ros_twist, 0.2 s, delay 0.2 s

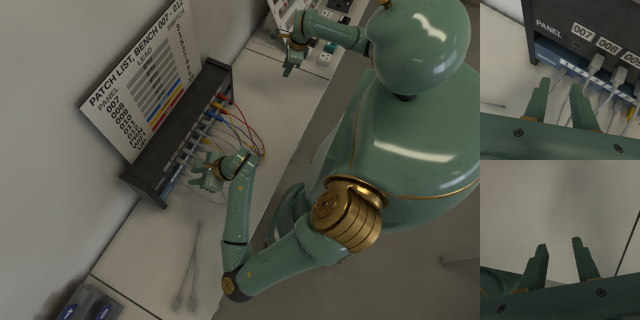R 376 -298 156, 16 8 -98, 42 -91 0, 33. L 449 233 178, 69 25 -68, 33 -94 -1, 28. Base. Camera 165 437 998, 21 -35 -91, -88 -47 -2

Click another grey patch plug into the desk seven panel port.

right_twist: {linear: {x: 0.000, y: 0.000, z: 0.000}, angular: {x: 0.00, y: 0.00, z: 0.00}}
right_gripper: {position: 0.033}
left_twist: {linear: {x: -0.021, y: 0.182, z: -0.148}, angular: {x: 0.03, y: -0.01, z: 0.22}}
left_gripper: {position: 0.028}
cmd_vel: {linear: {x: 0.000, y: 0.000}, angular: {z: 0.00}}
